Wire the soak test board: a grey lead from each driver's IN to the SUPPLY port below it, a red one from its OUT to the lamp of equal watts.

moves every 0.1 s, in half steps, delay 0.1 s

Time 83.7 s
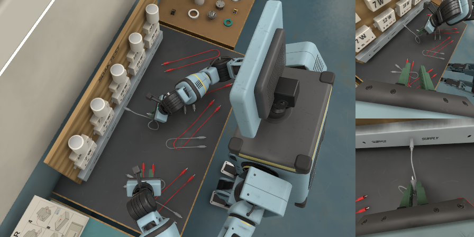C567 R474841395453588509518500598011e554813441 L474790318499578563600500503024e521758222

R513540495
R506540498500498500500
R502544499
R501536502e507506502
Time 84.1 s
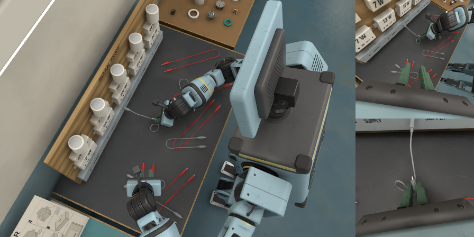C567 R477851394451587507514500599011e560818442 L474790318498578563600500503024e521758222

R500524500
R500512500
hold
hold
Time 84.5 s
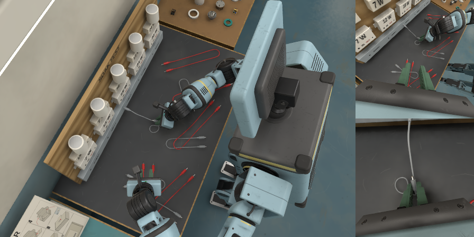C567 R477856394450586507513500599011e561819442 L474790318498578563600500503024e521758222

hold
R500506500499500498510
R500506500499500498506
hold
